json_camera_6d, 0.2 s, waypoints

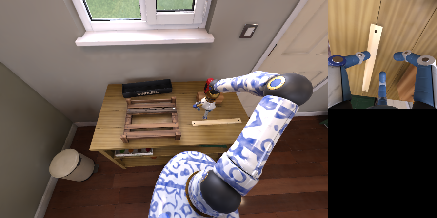R 271 27 866, -1 57 82, 20 -80 56, 58, tips 0 -39 141, 31 18 138, -31 18 138. Base. Camera 810, 0 -58 -82
{"arm": {"position": [0.271, 0.027, 0.866], "rotation": [-0.980, -0.168, 0.109, 0.200, -0.804, 0.559], "gripper": 0.058, "thumb": [0.000, -0.039, 0.141], "index": [0.031, 0.018, 0.138], "middle": [-0.031, 0.018, 0.138]}, "base": [0.000, 0.000, 0.000]}

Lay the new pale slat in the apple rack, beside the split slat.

{"arm": {"position": [0.326, 0.041, 0.876], "rotation": [-0.997, -0.057, 0.042, 0.071, -0.819, 0.569], "gripper": 0.054, "thumb": [0.000, -0.038, 0.139], "index": [0.031, 0.019, 0.138], "middle": [-0.032, 0.019, 0.138]}, "base": [0.000, 0.000, 0.000]}
